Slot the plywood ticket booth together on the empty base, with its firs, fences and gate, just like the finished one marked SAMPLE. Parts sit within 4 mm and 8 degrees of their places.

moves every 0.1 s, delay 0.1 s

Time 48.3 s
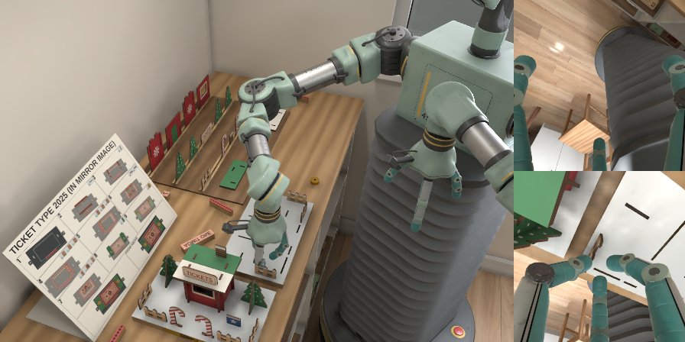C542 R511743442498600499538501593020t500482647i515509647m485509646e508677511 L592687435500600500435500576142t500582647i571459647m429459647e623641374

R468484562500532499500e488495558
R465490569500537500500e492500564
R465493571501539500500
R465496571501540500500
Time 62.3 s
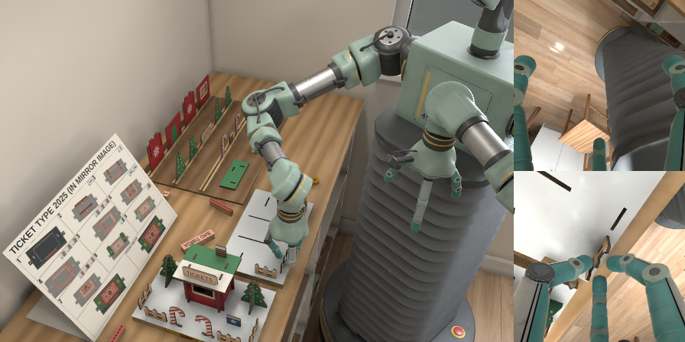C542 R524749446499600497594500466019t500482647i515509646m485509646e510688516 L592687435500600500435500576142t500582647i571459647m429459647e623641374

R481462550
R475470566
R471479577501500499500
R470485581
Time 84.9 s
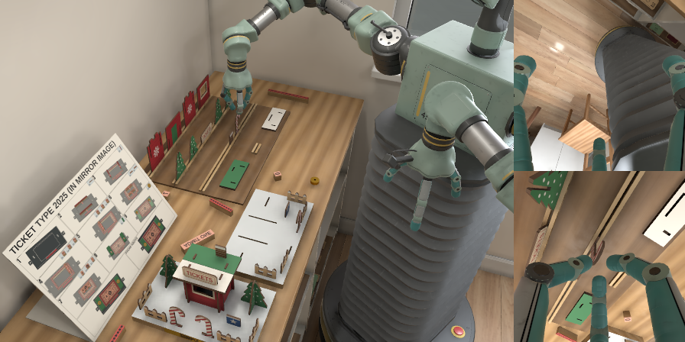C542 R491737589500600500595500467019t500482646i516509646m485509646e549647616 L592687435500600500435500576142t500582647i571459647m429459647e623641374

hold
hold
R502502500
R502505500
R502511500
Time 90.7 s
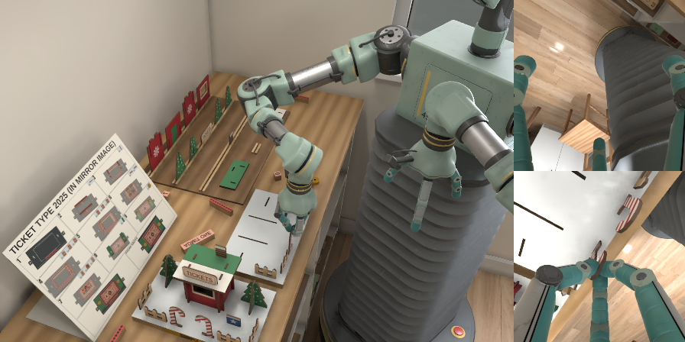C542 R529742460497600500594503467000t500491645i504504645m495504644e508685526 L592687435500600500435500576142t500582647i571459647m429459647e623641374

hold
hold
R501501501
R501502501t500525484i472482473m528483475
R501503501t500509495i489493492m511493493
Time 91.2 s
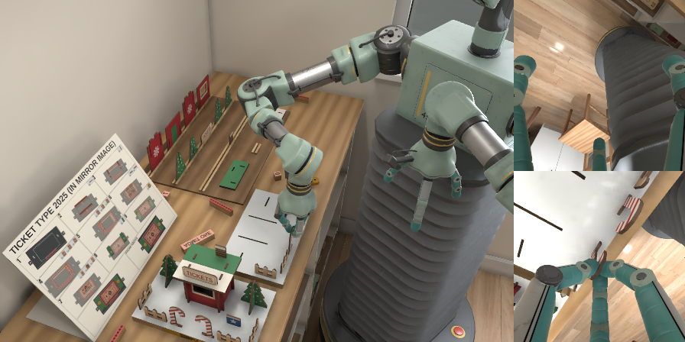C542 R530742460497600500594503467000t500491646i504504645m494504645e508686526 L592687435500600500435500576142t500582647i571459647m429459647e623641374

Rt500499500i501500500m499500500
Rt500498500i501501500m498501500
R501499500t500498499i502501499m498501499
Rt500497499i503502499m497501499
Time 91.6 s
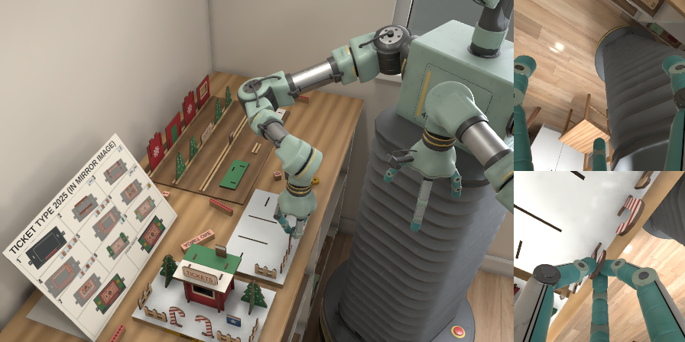C542 R530743460497600500594503467004t500487646i506505646m492506645e508686527 L592687435500600500435500576142t500582647i571459647m429459647e623641374

Rt500494500i508503500m495502501
Rt500494501m494503502
Rt500498501i506502501
R501497500m497501501
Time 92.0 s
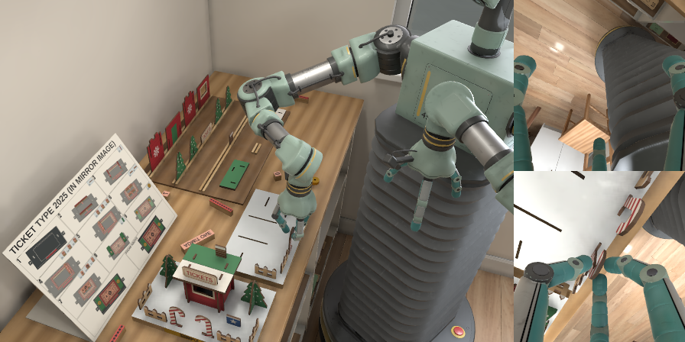C542 R530743460497600500594503467017t500481646i513508646m487508646e508686527 L592687435500600500435500576142t500582647i571459647m429459647e623641374

R502493500
R503485500
R503477500
R499470507
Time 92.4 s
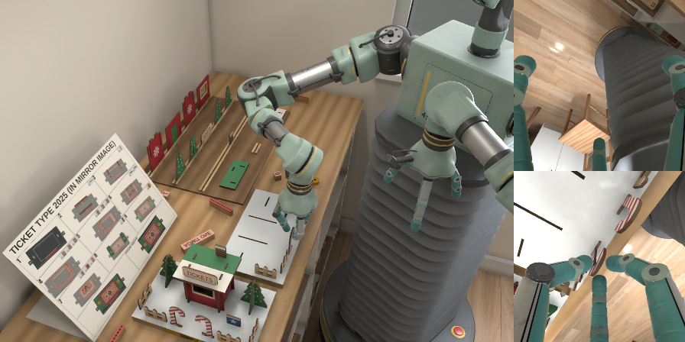C542 R530741460497600500594503467018t500482647i515509646m485508646e508686526 L592687435500600500435500576142t500582647i571459647m429459647e623641374

R494468518
R486470536
R479476554
R474483569
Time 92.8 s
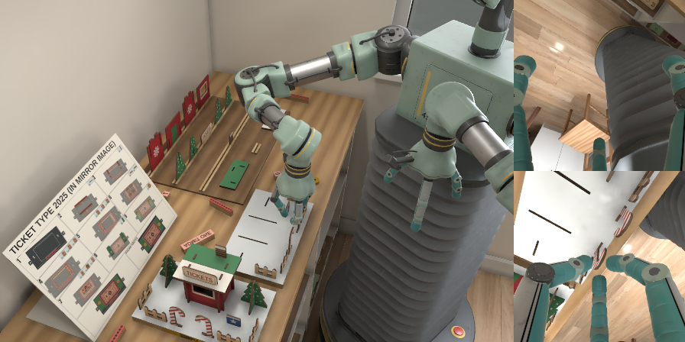C542 R527731467497600499594503467018t500482647i515509646m485508647e505679530 L592687435500600500435500576142t500582647i571459647m429459647e623641374

R471488576
R471492578
R470495578501500499500
R470496578
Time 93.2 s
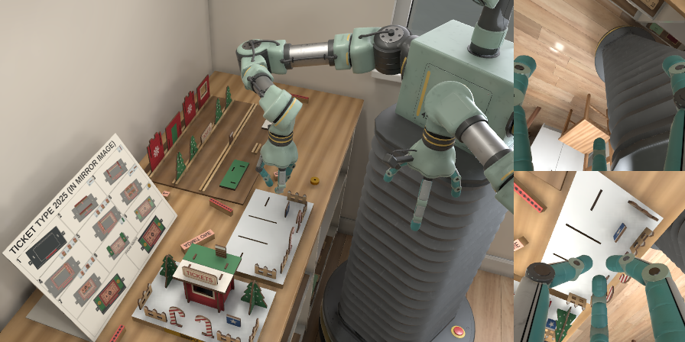C542 R518728491497600499594503467018t500482647i515509646m485508647e506674557 L592687435500600500435500576142t500582647i571459647m429459647e623641374

R470496578
R471496577
R471497577500500500500
R471497578
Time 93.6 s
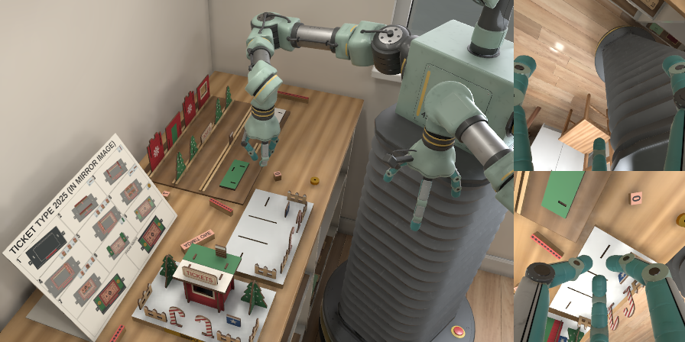C542 R508727517498600500594502467018t500482647i515509646m485508647e516666584 L592687435500600500435500576142t500582647i571459647m429459647e623641374

R470497578
R470496578500500500500
R470496577e537477537
R470496578e534483530
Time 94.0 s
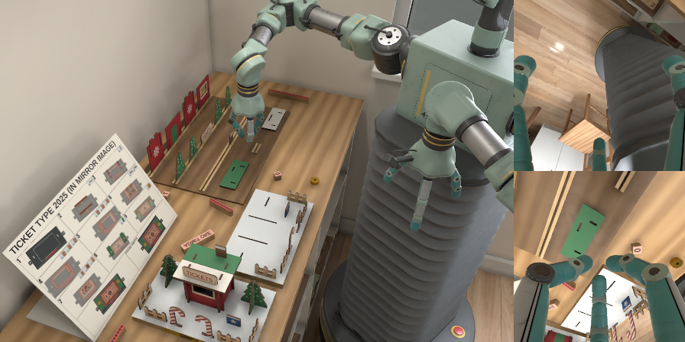C542 R498727542499600500594501467018t500482647i515509646m485508647e530657602 L592687435500600500435500576142t500582647i571459647m429459647e623641374

R470496578500500500500e529487523
R471497578e525487518
R471498578
R471499578501500500500
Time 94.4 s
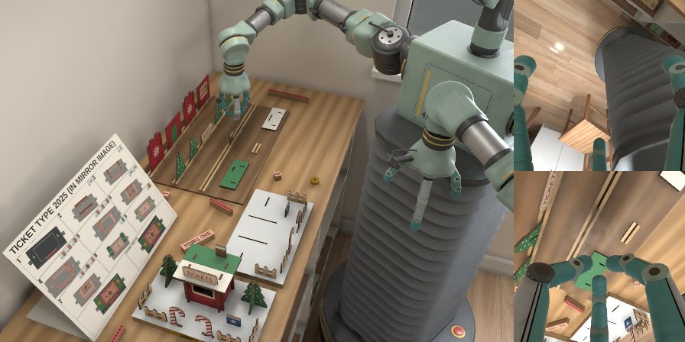C542 R488726568499600499594500467018t500482647i515509646m485508647e541651612 L592687435500600500435500576142t500582647i571459647m429459647e623641374

R470500577
R471504574
R474508569500500500500
R479512556
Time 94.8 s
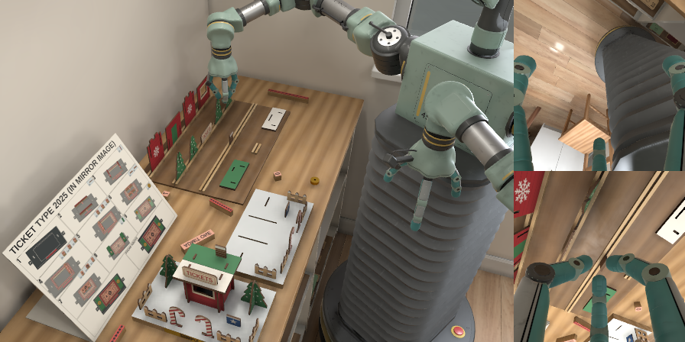C542 R478727593500600500594500467018t500482647i515509646m485508647e544648613 L592687435500600500435500576142t500582647i571459647m429459647e623641374

R486515539
R493516522
R498514510
R500510503
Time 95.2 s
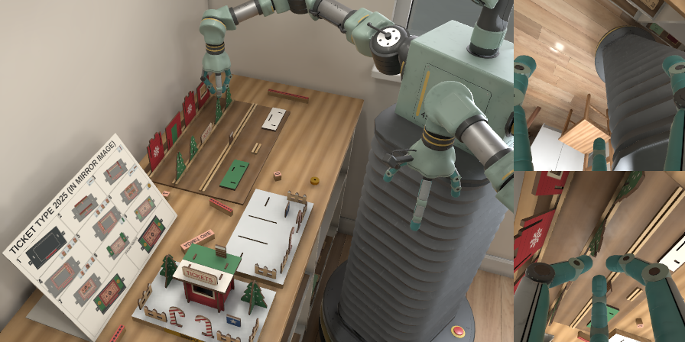C542 R474733606500600499594500467018t500482647i515509646m485508647e541650611 L592687435500600500435500576142t500582647i571459647m429459647e623641374

hold
hold
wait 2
R502503500
R502509500
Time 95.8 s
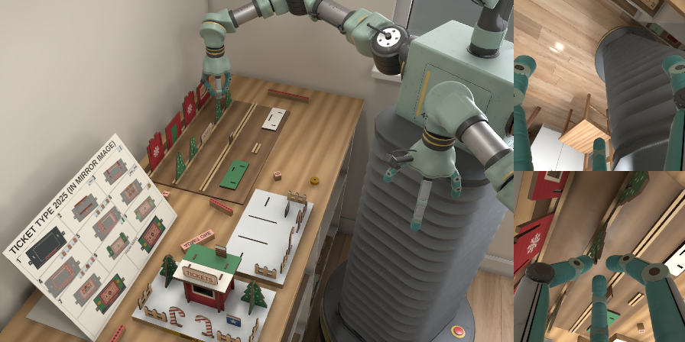C542 R473735607500600500594500467018t500482647i515509646m485508647e540651611 L592687435500600500435500576142t500582647i571459647m429459647e623641374

R502518500
R501524501t500504500i497498500m504498500
R501524501t500505500
R502520500501500500500t500505500i496498500m504498500
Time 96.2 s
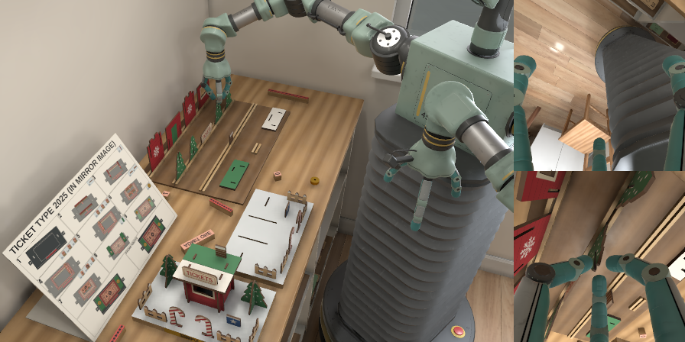C542 R473740607500600499594500467017t500483647i514509646m486508647e539653610 L592687435500600500435500576142t500582647i571459647m429459647e623641374

R501512500t500505500i496498500m505497500
Rt500505500i496498500
Rt500500499i496497500m500499500
Rt500499499i496497500
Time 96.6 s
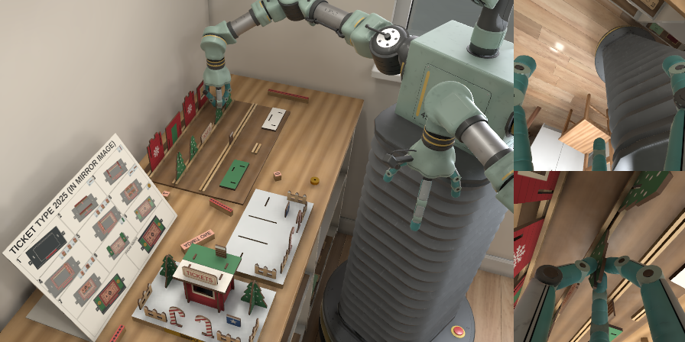C542 R473746607500600500594500467006t500489647i510507647m491506647e537654609 L592687435500600500435500576142t500582647i571459647m429459647e623641374

Ri496497500
Ri495497500
Rt500513493i485491489m517490489
Rt500526484i472483474m531483475
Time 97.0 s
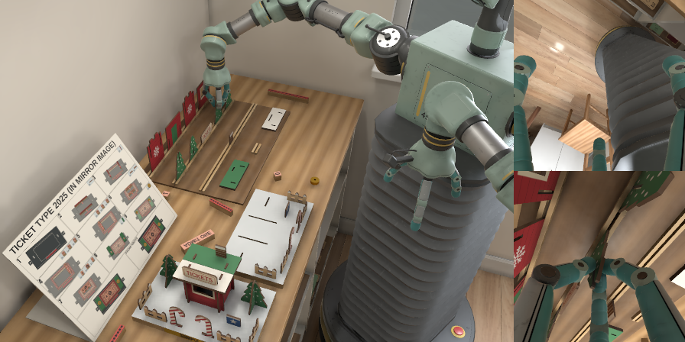C542 R473746607500600500594500467005t500487647i506505647m490506647e537655608 L592687435500600500435500576142t500582647i571459647m429459647e623641374

Rt500533475i466478460m537479461
Rt500531477i466479461m536480463
hold
hold
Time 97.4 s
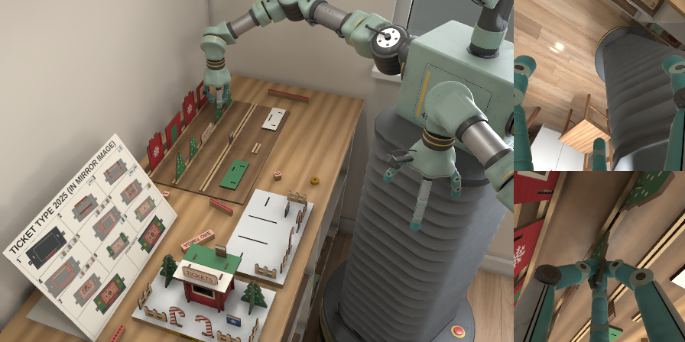C542 R473746607500600500594500467000t500490645i504504645m494504645e537655608 L592687435500600500435500576142t500582647i571459647m429459647e623641374

R501487500
R502476498
R505463490e511492509
R510457479
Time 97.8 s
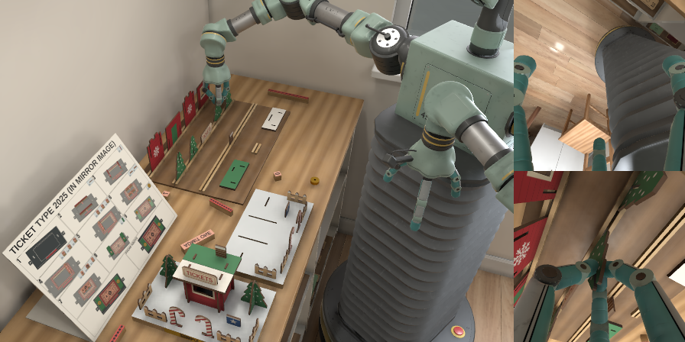C542 R473742607500600500594500467000t500491645i504504645m494504645e537654609 L592687435500600500435500576142t500582647i571459647m429459647e623641374

R518460460
R525467444
R530478431
R532485425
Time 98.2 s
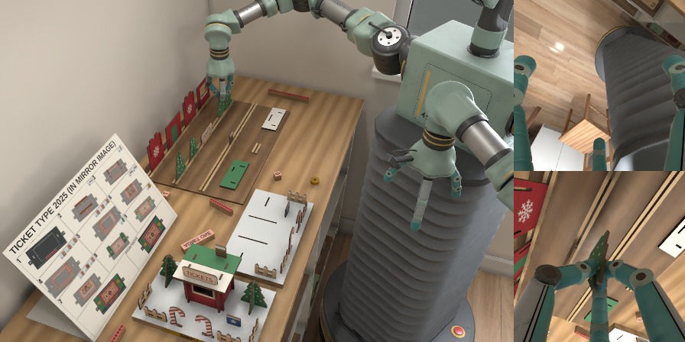C542 R478730593499600500594501467000t500491645i504504645m494504645e543650613 L592687435500600500435500576142t500582647i571459647m429459647e624641374

R533492423
R534496423
R534499423
R534500423
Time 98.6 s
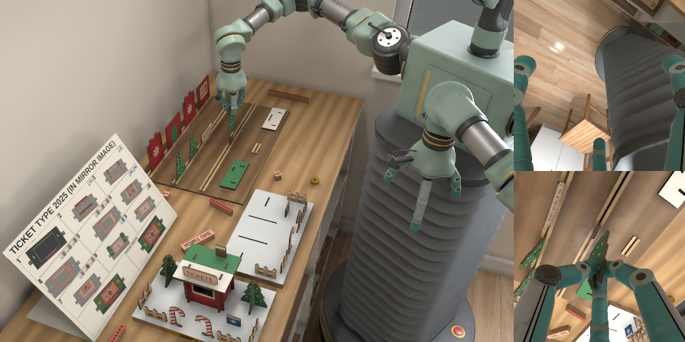C542 R488727568499600501594501467000t500491645i504504645m494504645e542649612 L592687435500600500435500576142t500582647i571459647m429459647e623641374

R534501423
R533501423
R533502423
R533502422e457529453
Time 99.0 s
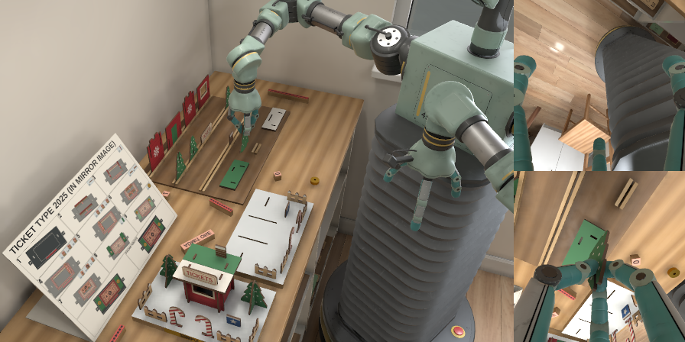C542 R499728543500600501594501467000t500491645i504504645m494504645e533655605 L592687435500600500435500576142t500582647i571459647m429459647e623641374

R533504423500501500500e457530445
R533506424
R531511430
R528517439499500500500
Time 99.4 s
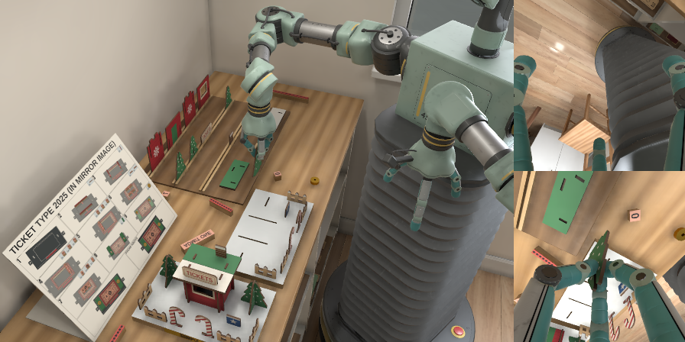C542 R509730518500600501594501466000t500491645i504504645m494504645e519664589 L592687435500600500435500576142t500582647i571459647m429459647e623641374

R519521457
R512522476
R506519491
R503514498
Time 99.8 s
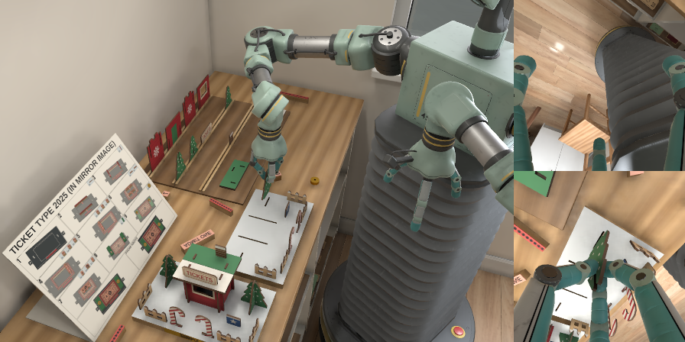C542 R514737503500600500594500466000t500491645i504504645m494504645e512673574 L592687435500600500435500576142t500582647i571459647m429459647e623641374

R502508500
hold
R501500499
hold
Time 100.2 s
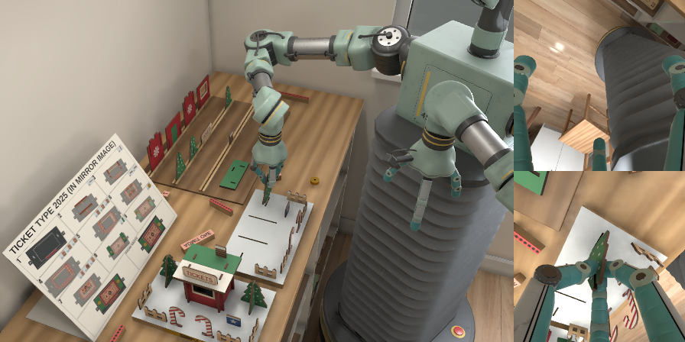C542 R515740503500600500594500466000t500491645i504504645m494504645e512675573 L592687435500600500435500576142t500582647i571459647m429459647e623641374

hold
hold
R501500501500498499500
R501502501500496498500
R501504501
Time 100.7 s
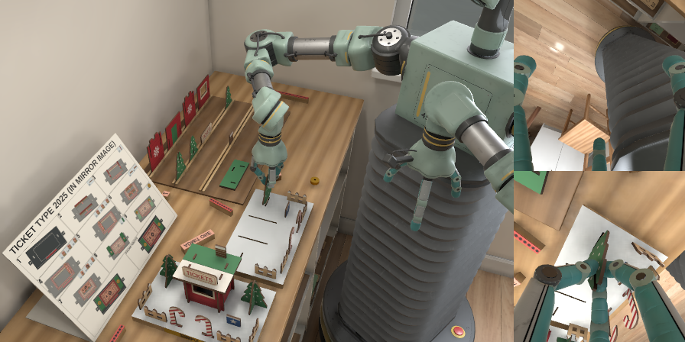C542 R514741503500600500594500467000t500491645i504504645m494504645e512675573 L592687435500600500435500576142t500582647i571459647m429459647e623641374

R502505500500497499500
R502506500
R502506500
R501504500
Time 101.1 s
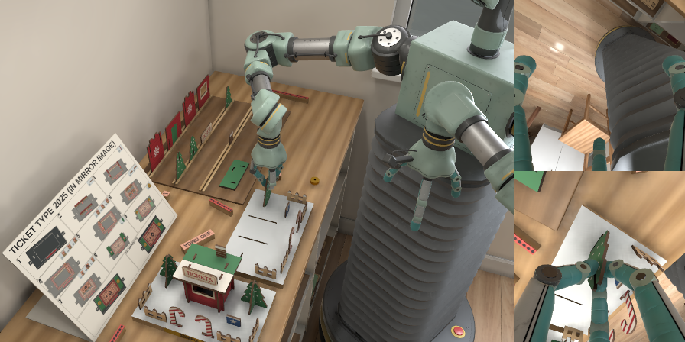C542 R515743503502600500595498470000t500491645i504504645m494504645e512676573 L592687435500600500435500576142t500582647i571459647m429459647e623641374

hold
hold
R501498500
R502496500
hold
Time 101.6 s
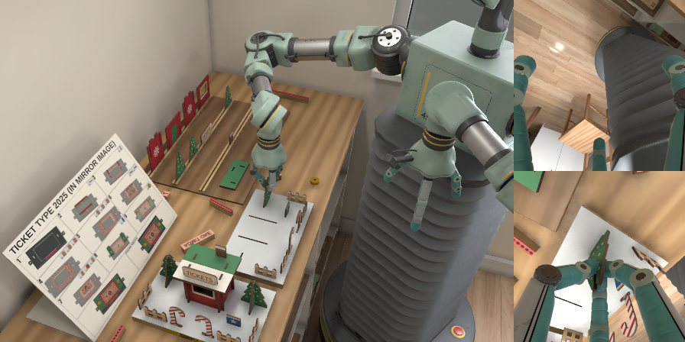C542 R515743503502600500595498470000t500491645i503504645m494504645e512676573 L592687435500600500435500576142t500582647i571459647m429459647e623641374

R501496500
R501498501
R501499501
R501501500
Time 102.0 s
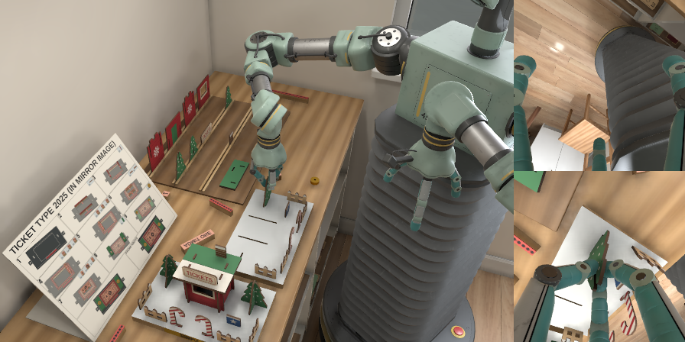C542 R515743504502600500595498470000t500491645i503504645m494504645e512676573 L592687435500600500435500576142t500582647i571459647m429459647e623641374

R501502500501500500500
R501502500
R502501500
hold
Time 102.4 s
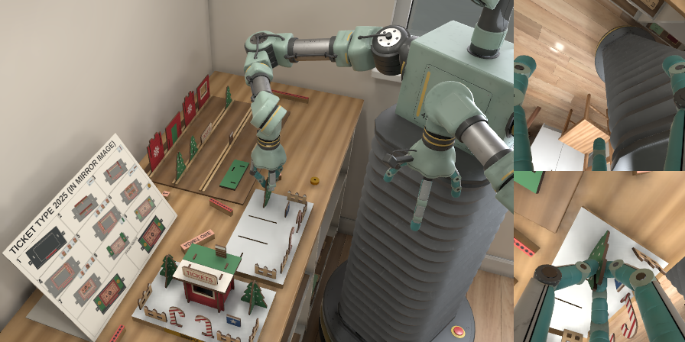C542 R514744504502600500595498470000t500491645i503504645m494504645e512676573 L592687435500600500435500576142t500582647i571459647m429459647e623641374

hold
hold
R501500500
R501501500t500523484i472482473m529483474
R501502500t500508496i489493493m511494493
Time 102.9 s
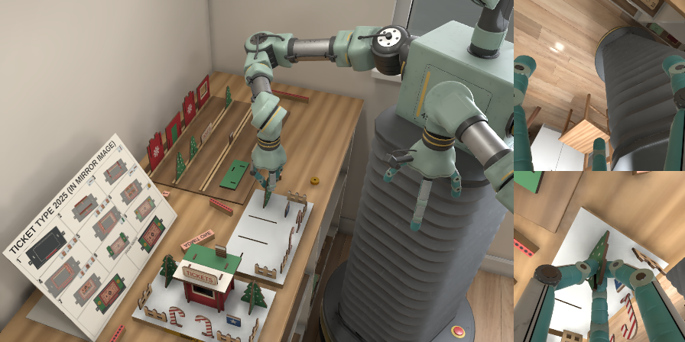C542 R515744504502600501595498470000t500491645i503504645m494504645e512677573 L592687435500600500435500576142t500582647i571459647m429459647e623641374

Rt500499500i501500500m499500500
Rt500498500i501501500m499501500
Rt500498499i502501499m498501499
Rt500497499i503502499m497502499
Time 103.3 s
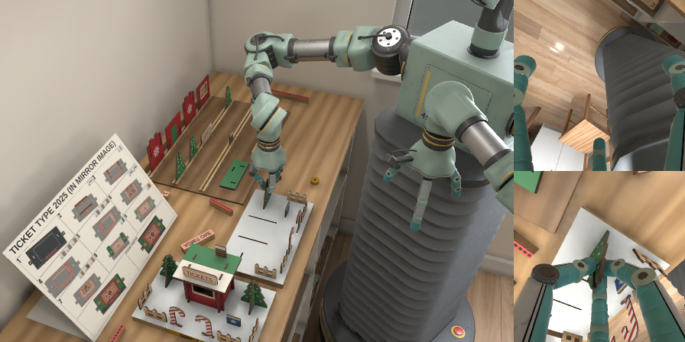C542 R515745504502600501595498470004t500487646i506505646m492505646e512677573 L592687435500600500435500576142t500582647i571459647m429459647e623641374

Rt500494500i508504500m495503500
Rt500494501i508503501m494503501
Rt500498501i507502501
Rm497501501
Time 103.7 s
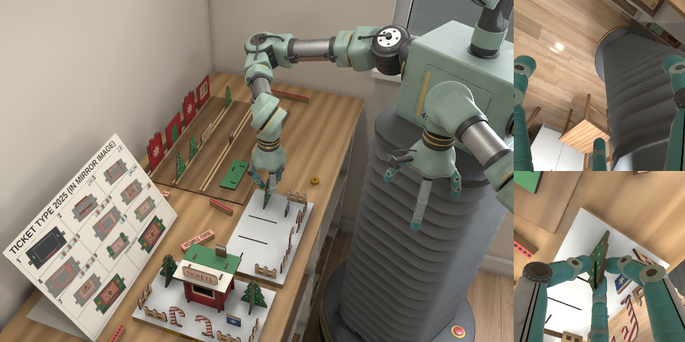C542 R515745504502600501595498470017t500481646i513508646m487508645e512677573 L592687435500600500435500576142t500582647i571459647m429459647e623641374

R502495500t500501501
R503490499
R503478499
R503464499
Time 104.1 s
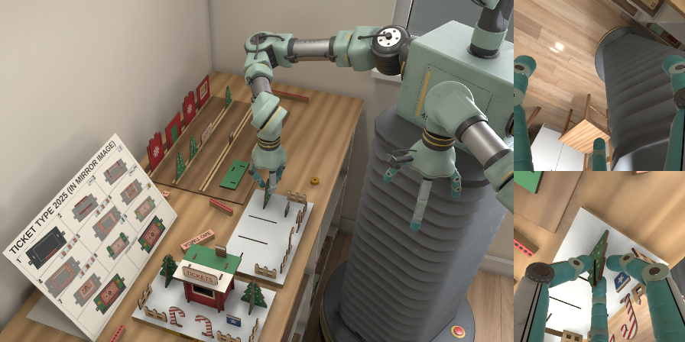C542 R515744504502600501595498470019t500482647i515509646m485508646e512677573 L592687435500600500435500576142t500582647i571459647m429459647e623641374

R496456503
R484457508
R467465516
R449475524500501500500
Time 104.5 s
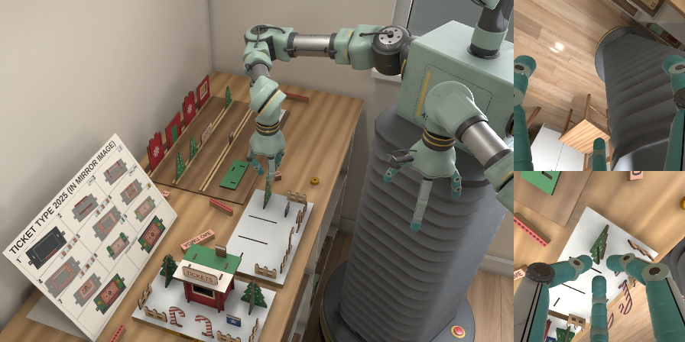C542 R512731505501600500595499470019t500482647i515509646m485508646e511671574 L592687435500600500435500576142t500582647i571459647m429459647e623641374

R436484529
R429490533500501501500
R426493534500501501500
R426496534500501502500
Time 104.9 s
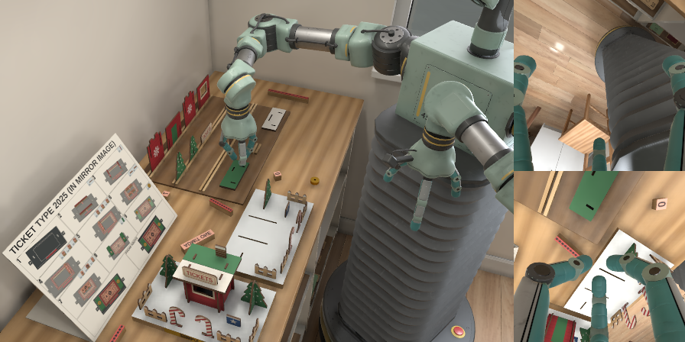C542 R492726514502600500595498469019t500482647i515509646m485508646e514666580 L592687435500600500435500576142t500582647i571459647m429459647e623641374

R425498534
R426501534500501502500
R429505533
R435510531500501502500
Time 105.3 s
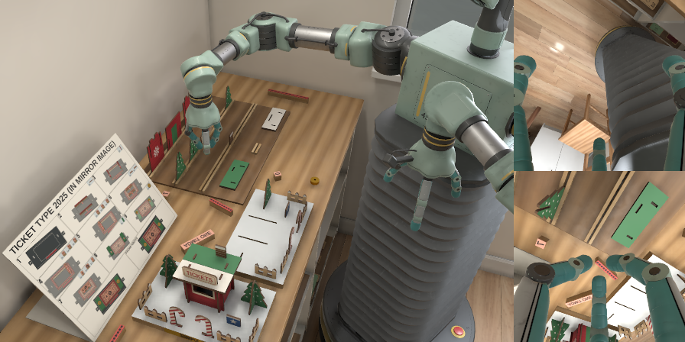C542 R467726526501600500595499468019t500482647i515509646m485508646e513665580 L592687435500600500435500576142t500582647i571459647m429459647e623641374

R448514524
R465518517
R481518509
R493515504
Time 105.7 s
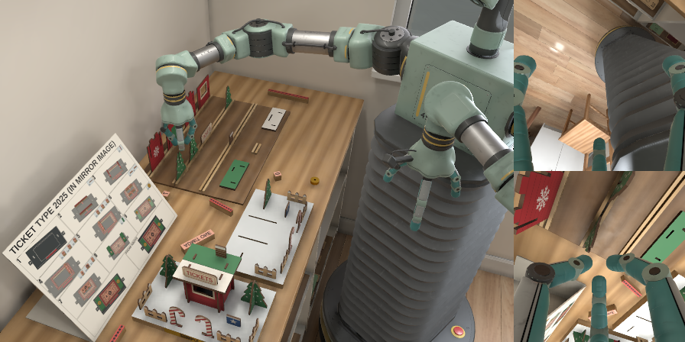C542 R450731534501600500595499468019t500482647i515509646m485508646e510666573 L592687435500600500435500576142t500582647i571459647m429459647e623641374

R499510500
R501504499
hold
R501499500500501500500
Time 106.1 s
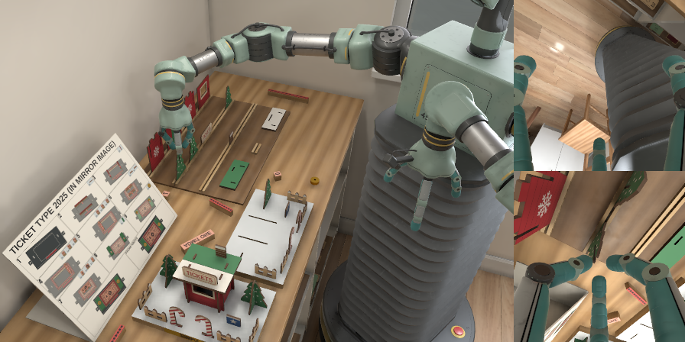C542 R448734534500600500595500468019t500482647i515509646m485508646e509668571 L592687435500600500435500576142t500582647i571459647m429459647e623641374

hold
hold
hold
R502503500
R501509500
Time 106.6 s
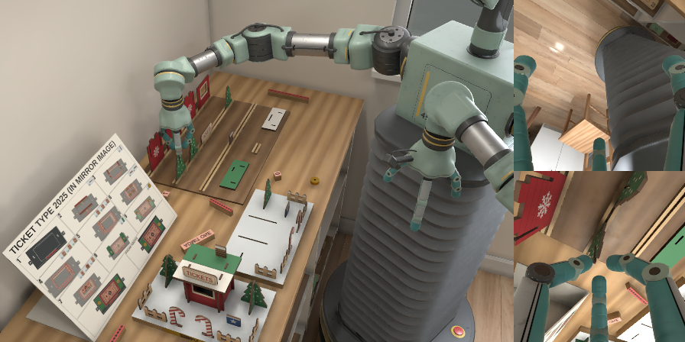C542 R448735535500600500594500467019t500482647i515509646m485508646e509668570 L592687435500600500435500576142t500582647i571459647m429459647e623641374

R501519500500501500500
R501524500t500505500i497498500m503499501
R501525501i496498501
R501520500t500505500i496498500m504498500
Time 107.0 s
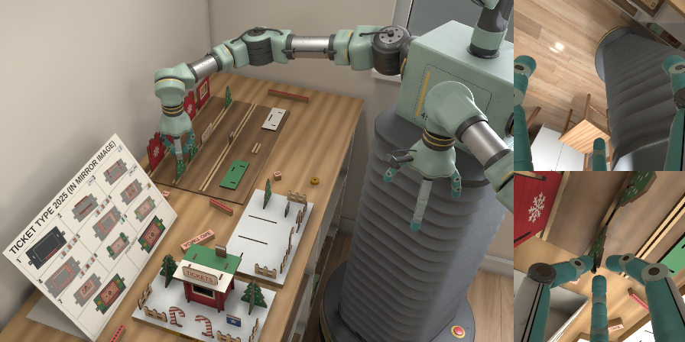C542 R448741535500600500594500466016t500485647i514508646m486508647e509671569 L592687435500600500435500576142t500582647i571459647m429459647e623641374

R501512501t500505500i495497500m505497500
Rt500505500i495497500m505497500
Rt500501500i495497500m505497500
Ri500500499m505496499
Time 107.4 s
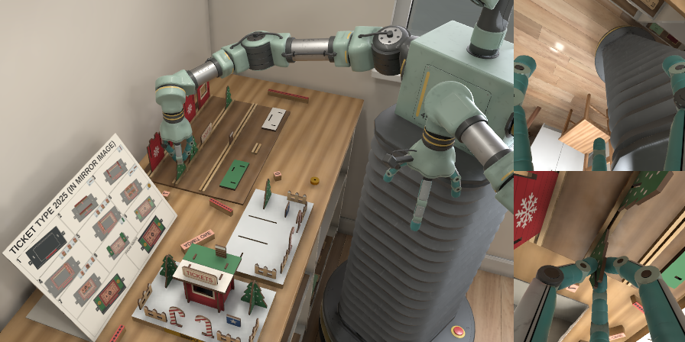C542 R448745535500600500594500466006t500489648i509506647m490506647e509673568 L592687435500600500435500576142t500582647i571459647m429459647e623641374

Rt500502499i499498499m504497499
Rt500517492i483489489m516490489
R501498500t500528482i469481474m529482473
Rt500535473i463478460m536477459
